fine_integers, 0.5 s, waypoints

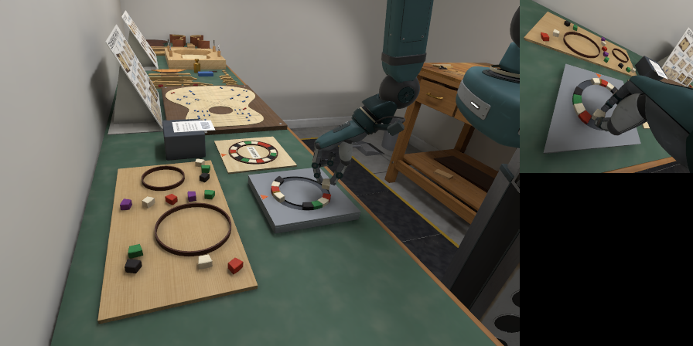R 392 139 66, -4 16 -99, 99 10 -3, 5, tips 15 34 124, 15 63 125, 6 45 65. Base. Camera 376 766 429, 23 -83 -51, -95 -31 6
39173,13857,6570,-20094,-22213,-1405,465,1527,3406,12393,1543,6259,12534,620,4483,6490,0,0,0

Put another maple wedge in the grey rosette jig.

38977,13307,5913,-20436,-21807,-1737,0,1591,3962,12264,1622,5634,12375,616,4483,6478,7,0,1
